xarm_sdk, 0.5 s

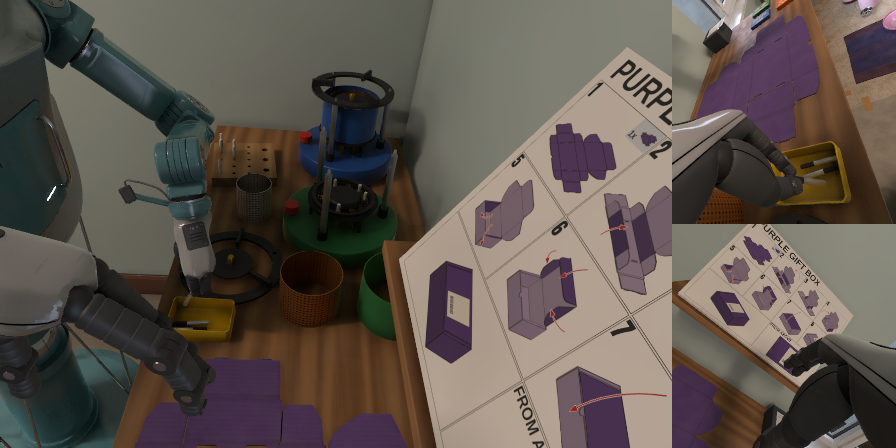R 524 -408 445, 29 0 -96, 96 0 29, 96, tips 15 -12 123, 21 106 124, 4 106 125. L 406 -15 88, -13 14 -98, -58 79 19, 0, tips 15 -37 125, 16 -55 126, 6 -44 67. Base. Camera 654 -555 710, -3 78 -63, 99 12 10
right.set_servo_cartesian([523.5, -407.8, 445.2, 162.9, -0.1, 90.1])
right.set_gripper_position(850)
right.move_thumb(15.0, -12.0, 123.1)
right.move_index(21.2, 105.6, 124.3)
right.move_middle(4.1, 106.3, 125.3)
left.set_servo_cartesian([405.7, -15.3, 87.7, 169.0, -1.1, -143.7])
left.set_gripper_position(0)
left.move_thumb(15.1, -37.4, 124.5)
left.move_index(16.0, -55.0, 126.3)
left.move_middle(6.3, -44.2, 67.5)
base.move(0.0, 0.0, 0.0)

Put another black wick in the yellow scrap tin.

right.set_servo_cartesian([523.4, -407.8, 445.3, 162.9, -0.1, 90.1])
left.set_servo_cartesian([405.7, -15.3, 63.6, 168.9, -1.3, -143.7])
left.move_thumb(16.1, -42.8, 123.5)
left.move_index(17.0, -48.9, 124.5)
left.move_middle(6.3, -44.2, 67.6)
base.move(-0.1, 0.2, 0.0)
